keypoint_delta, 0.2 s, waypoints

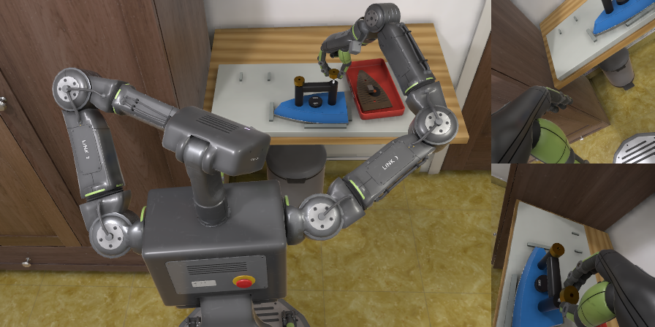R 177 897 1062, 0 100 0, -84 0 55, 19, tips 16 28 124, 24 61 125, 8 63 126, -10 42 56, -22 41 51. L -127 942 779, 0 99 -12, 4 -12 -99, 96, tips 15 12 123, 21 -106 124, 4 -106 125, -13 -107 122, -28 -104 102. Base. Camera 1074, -5 77 64, 100 7 0

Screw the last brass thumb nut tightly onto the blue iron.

R500512500488501508513501492t503534486i497485494m498483492r500500500l501499500 L500500500500500500500500500 B500500500
